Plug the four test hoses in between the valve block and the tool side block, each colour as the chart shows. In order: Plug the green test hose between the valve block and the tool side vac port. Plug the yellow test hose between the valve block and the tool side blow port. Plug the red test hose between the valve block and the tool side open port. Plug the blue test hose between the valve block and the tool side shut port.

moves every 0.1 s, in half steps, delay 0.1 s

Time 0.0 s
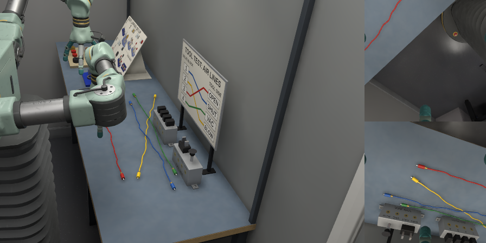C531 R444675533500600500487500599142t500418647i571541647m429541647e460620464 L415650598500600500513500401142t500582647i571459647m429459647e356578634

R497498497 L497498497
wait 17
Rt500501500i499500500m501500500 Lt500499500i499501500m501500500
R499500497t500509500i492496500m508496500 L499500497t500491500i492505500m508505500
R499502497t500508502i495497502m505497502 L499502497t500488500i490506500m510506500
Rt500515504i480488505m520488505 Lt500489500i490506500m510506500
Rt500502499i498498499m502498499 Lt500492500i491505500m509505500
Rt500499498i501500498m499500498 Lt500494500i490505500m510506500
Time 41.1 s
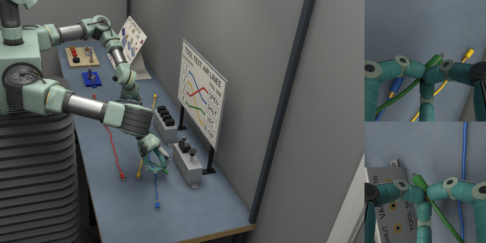C531 R501728540558575468435566537006t500490631i511505632m489505632e475651499 L456726677507575565506434575003t500506629i510497633m490497633e415641683

R484478502499462497500 L512466362503550499500
R486482503498464499500 L516472360503548499500
R489486505499464497500t500505498i488495492m512495493 L522478361503548499500
R494492506499464497500 L526484359503548499500
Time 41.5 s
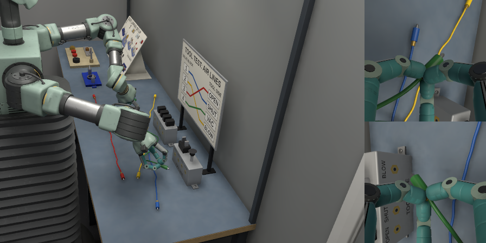C531 R499725541564574482429567521004t500492630i510504632m490504632e473650491 L460721652527574562528433569002t500506628i510497633m490497633e424636672

R496498507499462497500m512495492 L529492361502550501500e543516423
R498502506499462497500 L532500363500552500500e537530426
R500504507499460497500t500504498i487494491m513495491 L535508370501554498500e530538436
R502508508499458497500 L540512378501556498500e523546446
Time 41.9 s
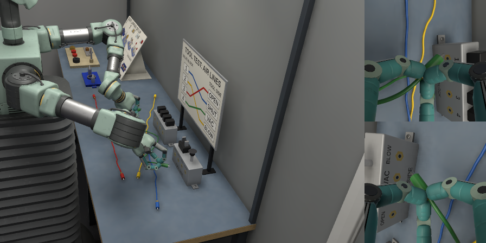C531 R499725542568573497427568505003t500493629i510504633m490504633e471650484 L466720628544574552547432556002t500506628i510497633m490497633e432637657

R505512511499456497500 L544522390501558498500
R508518510499456497500 L547530406501558498500
R511518509499460497500t500505497i486494489m514494489 L544536433501554498500
R510516507499464497500t500506496i484493487m516493487 L537536458501546498500
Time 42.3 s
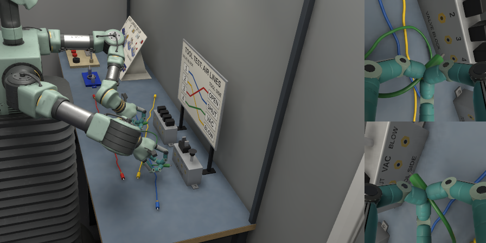C531 R500727544568572512429569488003t500494629i510504633m490503633e467651476 L474723610557573537561432539002t500506628i510497633m490497633e435645649

R508514505501476498500t500507496i483492486m517493486 L529534481499532497500
R507510504500486500500 L523530494499520497500
R503506502t500507496 L516520501
R502502501500498500500i483492485
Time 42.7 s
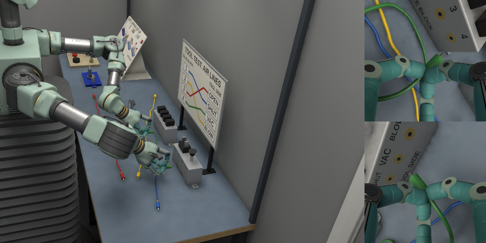C531 R502730545566572523432570477002t500494629i510504633m490503633e465651472 L480730604565572524568431525002t500506628i510497633m490497633e434653650

hold
hold
hold
hold
hold
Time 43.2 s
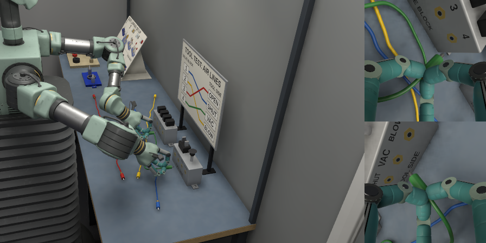C531 R502731545566572523432570476002t500495629i510504633m490503633e465651472 L482731604565572523568430523003t500506628i510497633m490497633e434654651

R496496502 L496498502
R495496504 L495498504
hold
hold
hold
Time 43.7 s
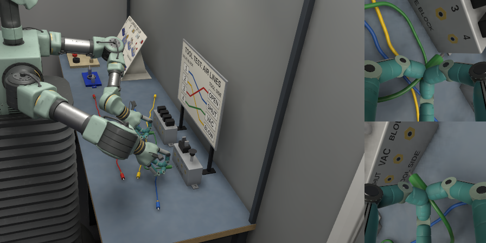C531 R502731546566572523432570476002t500495629i510504633m490503633e465651472 L481731605565572523568430524003t500506628i510497633m490497633e434654651

L497496501
hold
R503496502500498500500i481492484m519492484 L501496503500498500500t500493496i481508484m519508484
R512496503499496502500i481492483m519492483 L508496505499496502500
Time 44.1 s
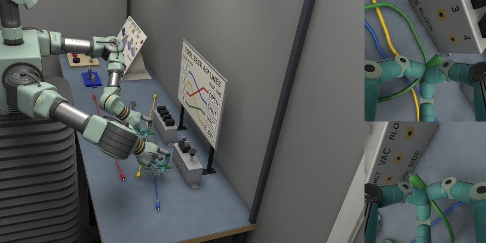C531 R502731546566572523432570476002t500495629i510504633m490503633e465651472 L481731605565572523568430524003t500506628i510497633m490497633e434654651

R521496504497492505500t500507496e499494497 L518496509499494502500i480508483m519509483
R527496503496488507500e498494496 L524496511499490502500
R528496504497486508500 L524498511500490500500
R527496506498486506500 L522498510498490499500
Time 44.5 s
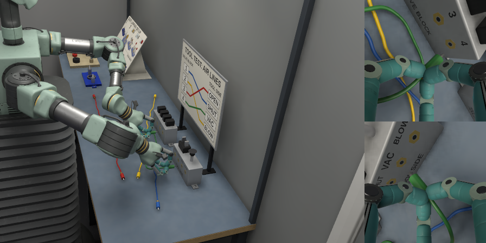C531 R505731546563574525432568472002t500495629i510504633m490504633e465651472 L484731606564573525568431526002t500506628i510497633m490497633e434653651

R523498508499490504500 L520502506
R517502511 L518504505
R512502510 L515504503500498500500
R509500508 L511500505
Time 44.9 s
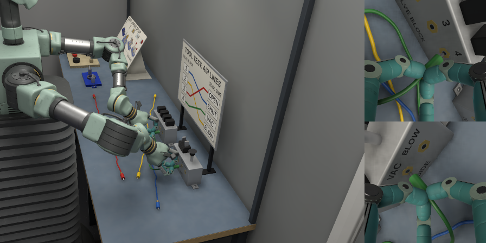C531 R510731547559576528432565468002t500495629i510504633m490504633e465649472 L488731607563573528566431530002t500506628i510497633m490497633e434654650

R507496504 L506496502
hold
hold
hold
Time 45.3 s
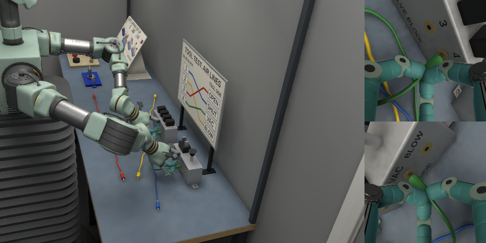C531 R511731548558576528431565467002t500495629i510504633m490504633e466649473 L490732607562573528567432530002t500506629i510497633m490496633e435654649

R508496505 L509496508501502498500
R515494510500502500500 L514496512501504498500
R519494510 L519496515
R524494511 L522496514
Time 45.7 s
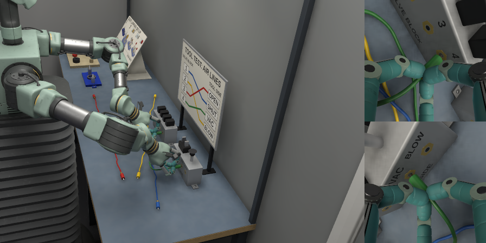C531 R511732548558576528431565468002t500496628i510505633m490504633e466648474 L490732607563573527567432529002t500506628i510497633m490496633e434654650

R524494511t500505498m520491483 L523496515
R527494510 L526496515
L525496516
R521496509499500497500t500505496i482489484m519489483
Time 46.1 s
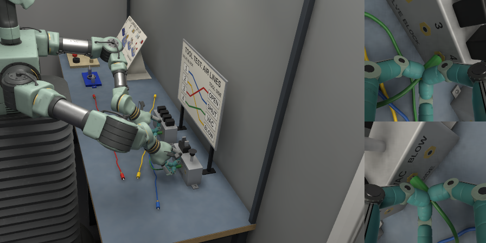C531 R513731549558577528430564468002t500497628i510507633m490506633e467648475 L491732608563573527567432528002t500505628i510496633m490495633e434654650

R507496504 L508496510
R498496503 L498498506
R492496502 L493498503
R488496500 L490498501501500498500
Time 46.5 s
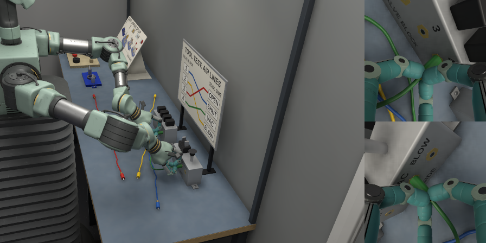C531 R513731549558577528430564468002t500497628i510506633m490505633e467648476 L492732608563573527567432528002t500505628i510496633m490495633e434654650

R492496502 L493498503
R496494502 L497496505
Ri482490485m519491484 L499496504
hold
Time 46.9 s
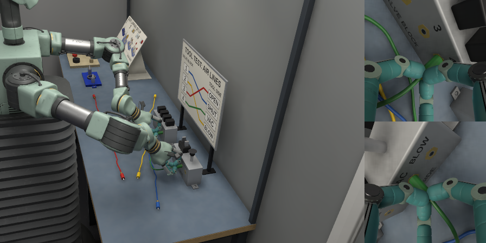C531 R513732549558576528431565468002t500496628i510505633m490504634e467648475 L492732608563573527567431528002t500505628i510497633m490496633e434654650

hold
hold
R499496502t500503498i490495493m510495493 Lt500496498i489505493m510505493
R501496503t500500499i499500500m501500500 Lt500499500i499500500m501500500
Rt500498500i501501500m499501500 L498498503t500502500i501499500m499499500
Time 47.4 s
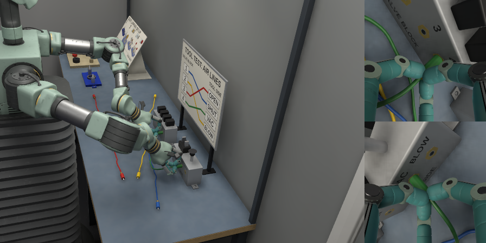C531 R513731549558576528431565468002t500496628i510505633m490504634e467648475 L492732608563573527567431528002t500505628i510496634m490496633e434654650

R499496502t500497500i503502500m497502500 L496498502t500503500i503498500m497499500
R493496500t500496500i504502500m496502500 L490496501t500504500i504498500m496498500
R488492497t500494501i504502499m496503499 L487492498t500505501i505497500m496497500
R482482495t500493502i502501499 L482480495t500506502i503497499m498497499
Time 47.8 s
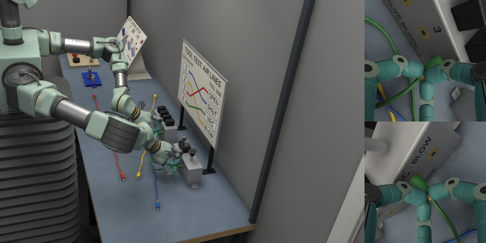C531 R513731549559576528431565468006t500494629i511506633m488505634e467648475 L492732608564572527567431528006t500508629i511495634m488495633e434654650

R477472495500502500500t500494503m499502499 L480472494t500505503i501498499m500498499
R473470494500508500500t500496503m500501500 L475466498500496500500t500504502
R471470497500518500500t500494502i503502500m498502500 L475462505500490500500t500506502i502498500m498498500
R467474500500534500500t500493501i504503500m496503500 L475462520499480502500t500507501i504497500m496498500
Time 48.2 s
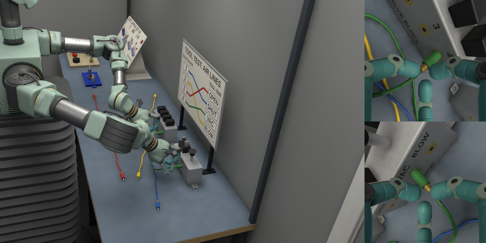C531 R511729548559576527431565468015t500486631i514508632m485508633e466647473 L489729607564572527567431528015t500514631i515493633m486492633e434652651

R465476503500546500500 L476464537497474501500m496498500
R458478506499558502500 L476466558497468501500
R456478509497564501500m499501500e540496588 L476466577499464502500
R452480511498568499500e542492604 L480468597499462502500
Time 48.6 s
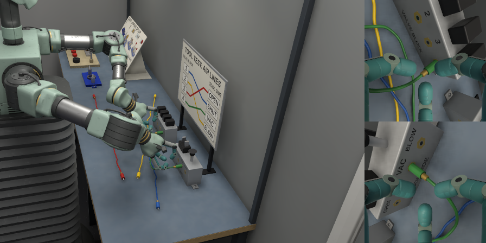C531 R505724547563576515425565484025t500479633i517510632m482510633e468647478 L485723611560573533563432536025t500521633i518490633m482490633e434646653

R452480514498568499500 L483472613499460502500
R451484516498570499500 L486478627499460502500
R450488518498570499500 L487484637499462502500
R450494518498570499500 L490488647499462502500
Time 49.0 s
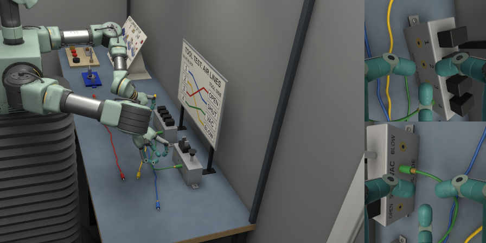C531 R497721548563577486425564518027t500479632i518511632m481511633e475645496 L481718632549574547552433552027t500521632i518490633m482490633e430640661

R453496517498570499500 L493494653499462502500
R455500518499570502500 L497498654499462502500
R457504518499570502500 L500504653499462502500
R460508517500570500500 L502510650499462502500
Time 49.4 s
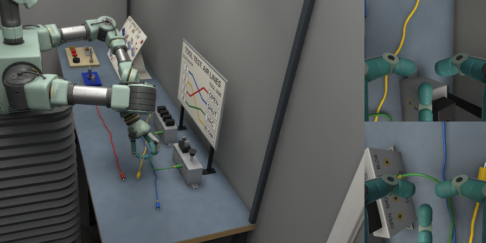C531 R489721551552576462439565546027t500479632i518511632m481511633e477639516 L480717658536575556540434563027t500521632i518490633m482490633e422639675

R463514516500570500500 L504516646497462501500
R467518514500568500500 L507522639497462501500
R471522512500568500500 L510528631500462500500
R476526508500568500500 L514536614500462500500
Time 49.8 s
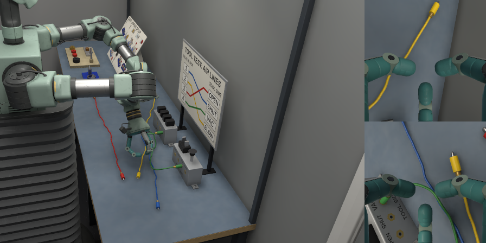C531 R482723553535576446459565565027t500479632i518511632m481511633e476637531 L480719681523576561527435571027t500521632i518490633m482490633e415642682

R480530506500568500500 L515542598500462500500
R484532502502560501500 L516540575499466502500
R490530501502550501500e500534507 L515538553500472500500
R494526498502532501500 L514536533500484500500
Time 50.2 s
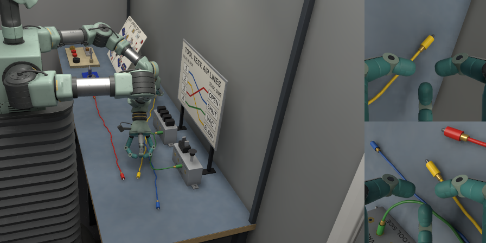C531 R477729554507576436492565576027t500479632i518511632m481511633e475640537 L482727703506577564508436576027t500521632i518490633m482490633e417650680

R495524497500516500500 L511534519
R496514495 L505520511
L501508503501500498500
hold
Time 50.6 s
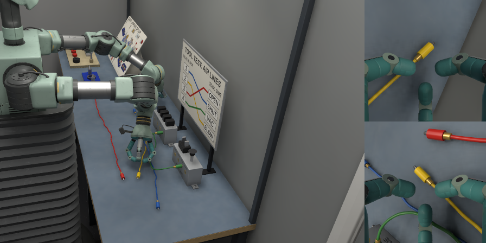C531 R476733554498576435503565576027t500479632i518511632m481511633e475644537 L484734708501577564503436577027t500521632i518490633m482490633e420657676

hold
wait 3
R499498497 L498494496
R501498496 L497494493
hold
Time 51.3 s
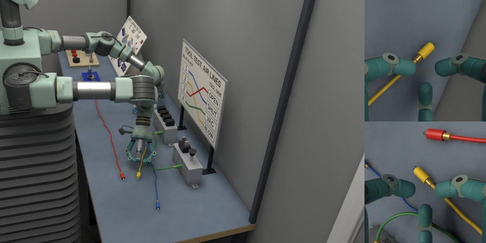C531 R476734554498576435503565576027t500479632i518511632m481511633e475644537 L484734708502577564503436577027t500521632i518490633m482490633e420657675

L499496494
hold
hold
L497496498
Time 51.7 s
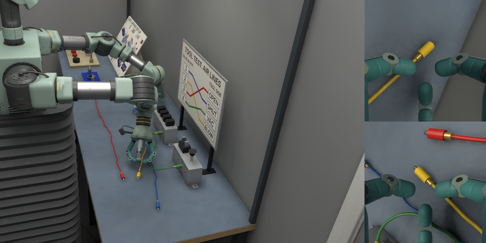C531 R477734554498576435503565576027t500479632i518511632m481511633e475644537 L485734708502577564503436577027t500521632i518490633m482490633e420657675

R499500494 L494498501
R499506487 L492502509
R498514477502502501500 L491510518
R497524472e503530473 L491520525
R498528470e503542466 L491526525
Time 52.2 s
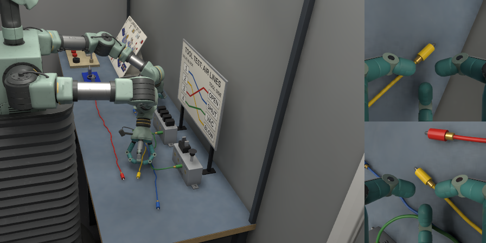C531 R477735552498576435503565576027t500479632i518511632m481511633e475645536 L484735709502577564503436577027t500521632i518490633m482490633e419658676

R498528477501502498500e501544477 L493526517
R498526484t500505500i496497500m505497500e499538483 L493524510t500494500i495502500m505502500
R498518492e498530492 L497516505
R499512494500500500500t500505500 L496510502i495503500
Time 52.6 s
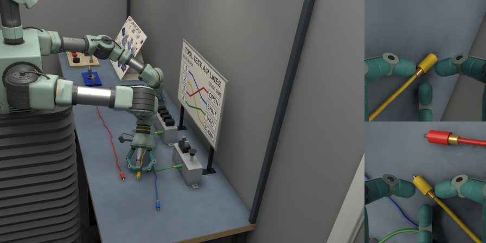C531 R477740549497577436504564577027t500479632i518511632m481511633e476651531 L483740713502577564503436577026t500521633i518490633m482490633e419662675

R498508496t500504500i496498500m505497499 L497506501t500496500i495503500m504503500
R499508497t500504500i496498500m505497499 L497504498t500496500i495503500m504503500
R498506499t500504500i496498500 L498504496i495503500m504503500
R498508499t500504500i495498500m505498500 L496506495t500496500i495503500m505502500
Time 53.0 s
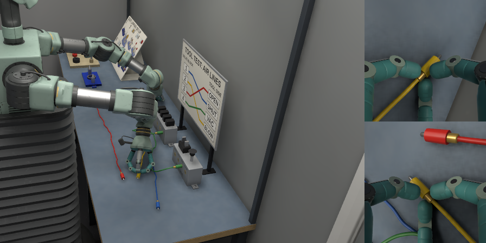C531 R477742548497577436504564577013t500486633i513507633m488506633e476654530 L483742714502577564503436577012t500514633i512493633m488493633e419663674

Rt500499500i495499500 Lt500501500i497501500m503501500
R498508496t500499500i495499500m500501500 L497506498t500497497i494503495m505502496
Rt500502499i497500498m503499498
R499508494t500505498i495499496m506499496 L497506501t500496498i495501496
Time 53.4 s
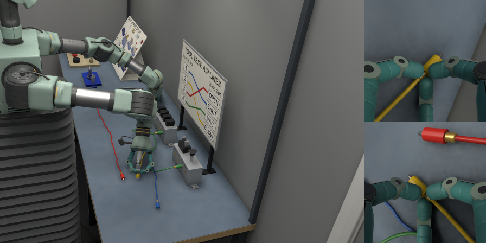C531 R477743548497577436504564577008t500486633i510504633m490504633e475654530 L483742713502576564502435576008t500513633i510495634m489495633e420664673

Li494501496
Rt500505498i494499496 Li493502496m506502496
Ri493498496m507498496 L497506498
Rt500506497i492498495m508497495 Lt500497499i492503494m507503495
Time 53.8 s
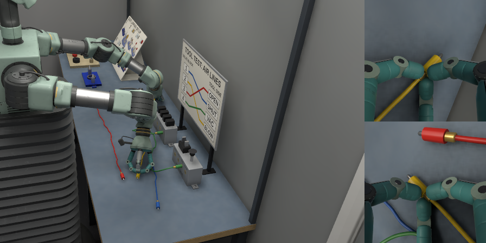C531 R477743548497577436504564577008t500486632i511504633m490504633e476654530 L483743714502577564502436577007t500512631i510495633m489495633e420664673

Lt500496499i491503494m508503494
Rt500506497i491497494m509497494 Li490504493m509504494
Rt500506497i490497493m510496493 Lt500495498i490504492m510504493
R499504494 L494502498
R497494493t500506498i489496492m511496492 L489492495t500494498i488505491m511505492
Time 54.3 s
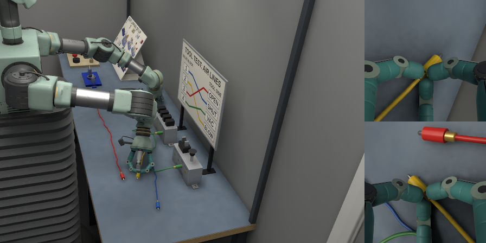C531 R477743548497577436504564577006t500489630i511503633m490504633e476654530 L483743714502576564502436576007t500512631i510496633m489495633e420664673

R497480493500496500500t500506498i488496491m512496491 L482478488500502500500t500494497i487505490m512505490
R497462491498486499500 L472462477500508500500
R497446491498472499500t500504498i486495490m514495490 L465444463500516500500t500495498i486506489m514506489
R498440489498458499500i485495490 L460436445501526498500t500494497i487506489e465436554
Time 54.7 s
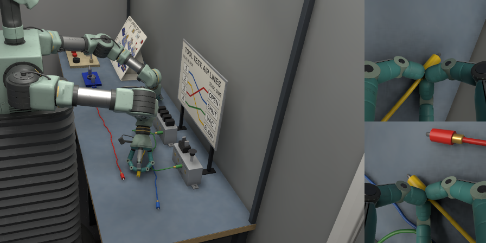C531 R477741548499577436502564577003t500493628i511503632m490503632e476652529 L482741712503577564504436576005t500509630i510496633m489496633e417661677

R502438487498446499500t500505498i485494489m515494489 L459434428501532498500i486506489
R508442484499440497500i484494488m516494488 L461440410501536498500t500495497i485506488m515506488
R513448480498438496500t500505497i484494487m516493487 L464446398503538499500i485507487
R517456478497438498500t500506497i483493486m517493486 L468452385503538499500t500495497i484507486m516506487
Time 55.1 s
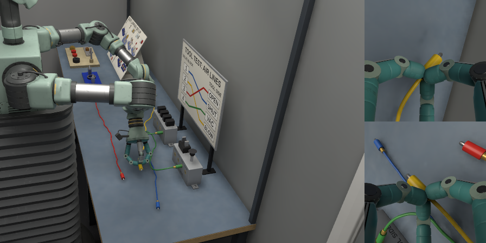C531 R478729546521576439477565573003t500493629i511503633m490503633e477643526 L475729699517576563518435574003t500507628i510497633m489497632e410649687

R521460475497436498500e502488446 L470456378503538499500
R522466474497436498500 L474462373500538500500
R525470473499438497500 L477468368500538500500
R528476473499438497500 L479474364503538499500
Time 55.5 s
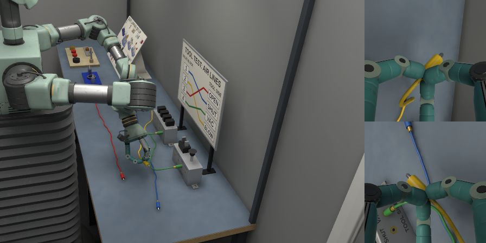C531 R482723543541575448455566560002t500494628i511503633m490503633e477640518 L471723681530575559532434568003t500506628i510497632m489497632e409643688

R529482474499438497500 L483480365503538499500
R532490473497436498500 L487488367503538499500
R533496476499436497500 L492494373501538498500
R534502477499436497500 L496500378501538498500
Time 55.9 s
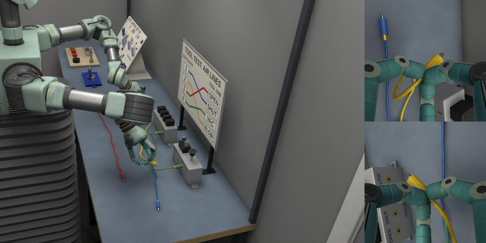C531 R489720538560574470435567536002t500494628i511503633m490503633e476642501 L469719654545574550548433556003t500506628i510497632m489497632e416641681

R536506478499438497500 L500506387501540498500
R536512481498436496500 L503514397501540498500
R539518485498436496500 L509520410501540498500
R538524489499436497500 L513526425501538498500
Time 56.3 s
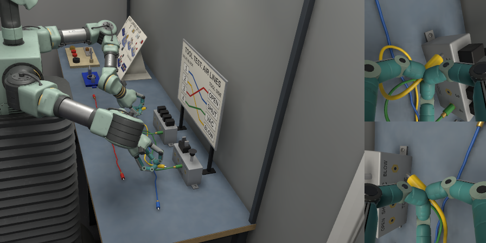C531 R496722535568573493427568509002t500494628i510503633m490503633e469648480 L470721635556573539560432542003t500506628i510497632m489497632e423643673

R538526494499438497500 L518530443501536498500
R530528498499444497500 L519532460501532498500t500496499i483506486
R526526500499454497500e468512458 L519532479501526498500
R521528504501470498500 L518530490498518499500
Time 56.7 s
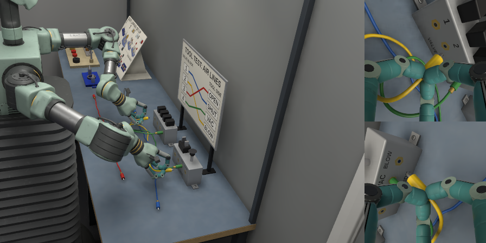C531 R503727535567572516430569483002t500494628i510503633m490503633e461649466 L474726624563572527567431528003t500506628i510497632m489497632e426649669

R518524505 L516524498498510499500
R511516505502494501500 L509514501
hold
hold
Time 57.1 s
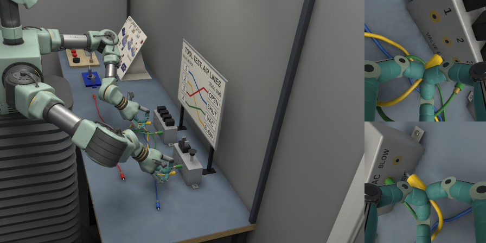C531 R506731536566572523432569476002t500494628i510503633m490503633e459651463 L477730624565572523568431524003t500506628i510497633m489497632e425653669

Rm518494485 Lt500497499m517506486
hold
R497496501
hold
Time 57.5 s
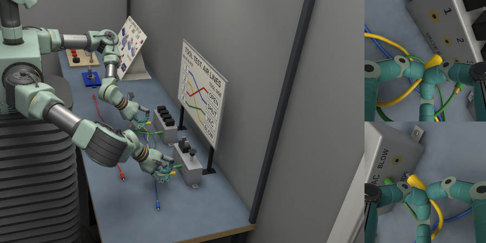C531 R506731536565572523432569476002t500494628i510503633m490503633e459651463 L477730623565572523568431524003t500506628i510497633m489496632e425653669

R496496502 L498498503
R495496504 L498498506
Li482506485
L498498503
hold
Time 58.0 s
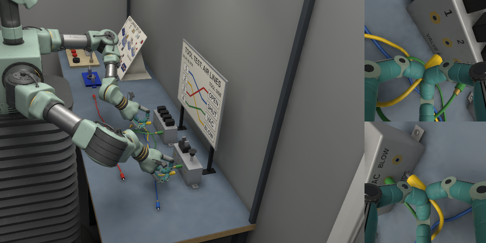C531 R506731536565572523432569476002t500494628i510503633m490503633e459651463 L477730624565572523568431525003t500506628i510496633m489496632e425653670

hold
R508496503499498502500i482493485m519493483 L501498503i481506484m518506485
R517496504497498505500 L504500505t500496499i481506483m518506484
R524494506496496509500i481492484m520493483 L509500508500498500500m519506484
R528494509495496511500 L512500510
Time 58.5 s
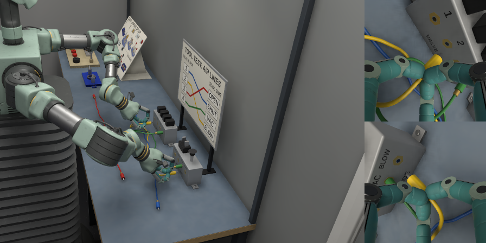C531 R507731536564573523431568476002t500494628i510503633m490503633e460651464 L478731624565572523568431524003t500506628i510496633m489496632e424653670

R528496509495496511500 L515500510
R525498509496498509500 L517502507500498500500
R519502510 L517504504
R514502512 L514506500
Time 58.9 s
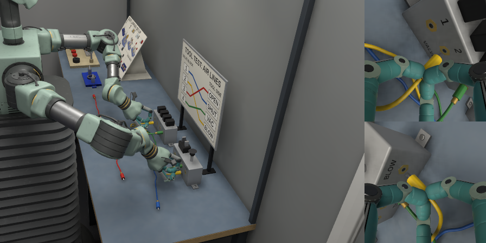C531 R512731538559578522428563472002t500494628i510503633m490503633e462647467 L481731626565572524568431525003t500506628i510496633m489496632e424653670

R511502509 L512502503
R508498505 L509498504500500500500
hold
hold
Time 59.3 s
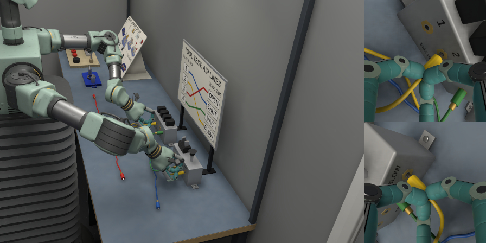C531 R514732539558578522427562472002t500494628i510503633m490503633e464647470 L483732626564573524568431525003t500506628i510496633m489496632e425653669

hold
R509496504501502496500 L508498505502500497500
R514496507502502494500 L513498509502498494500
R519496508502502494500 L519498510
